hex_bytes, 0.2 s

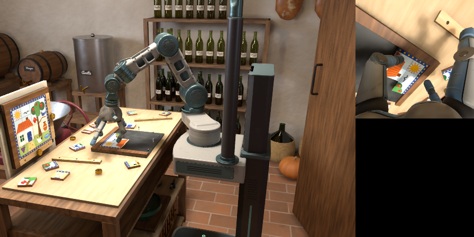R -320 613 1399, -13 99 5, -90 -14 42, 77, tips 0 -48 157, 124 0 138, 0 48 157, -124 0 138. Base. Camera 1510, 0 35 94, 100 0 0

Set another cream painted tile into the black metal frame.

A9F8A881D84B7E09DE846800800800800800800800800800800800800800800800
